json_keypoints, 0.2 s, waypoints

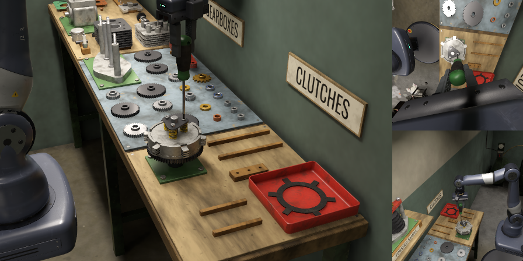R 465 101 301, -1 -1 -100, 92 39 -1, 31. Base. Camera 83 -880 715, 33 79 -51, 92 -39 0
{"arm": {"points": [467.0, 101.7, 421.3, 441.9, 91.1, 301.7, 488.9, 110.8, 300.9]}, "base": [0.0, 0.0, 0.000]}

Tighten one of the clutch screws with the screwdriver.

{"arm": {"points": [468.3, 101.3, 419.9, 446.4, 102.2, 300.1, 487.4, 97.7, 299.7]}}
